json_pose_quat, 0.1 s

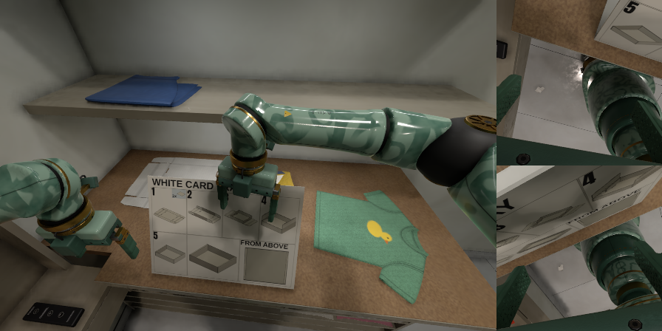R 408 38 263, -11 1 -99, -22 -98 1, 104. L 306 338 208, 0 1 -100, 8 -100 0, 110. Base. Head 6 40. Camera 137 8 624, 76 7 -65, 10 -100 0
{"right": {"position": [0.408, 0.038, 0.263], "rotation": [0.000, -0.993, 0.109, 0.053], "gripper": 0.104}, "left": {"position": [0.306, 0.338, 0.208], "rotation": [0.002, -0.999, -0.039, -0.002], "gripper": 0.110}, "base": [0.000, 0.000, 0.000], "head": [0.098, 0.701]}

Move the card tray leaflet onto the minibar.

{"right": {"position": [0.406, 0.044, 0.284], "rotation": [-0.002, -0.983, 0.165, 0.079]}, "left": {"position": [0.306, 0.338, 0.207]}}
